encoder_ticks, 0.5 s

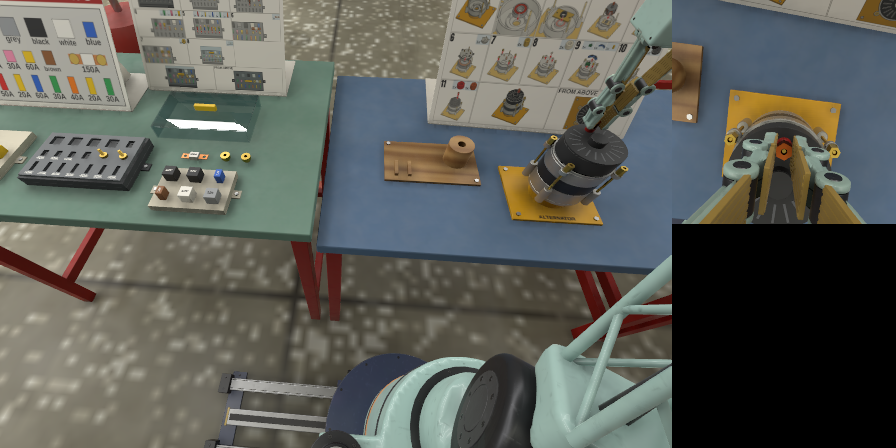R joints 28 22 111 0 47 153, 618 -314 1020, 1 -1 -100, -2 -100 1, 16. Torso joints 28. Base. Camera 49 214 1443, 53 3 -85, 7 -100 0
2367,2297,3307,2049,2579,3790,16,28,0,0,2048

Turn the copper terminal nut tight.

2367,2297,3307,2048,2580,3799,26,28,0,0,2048
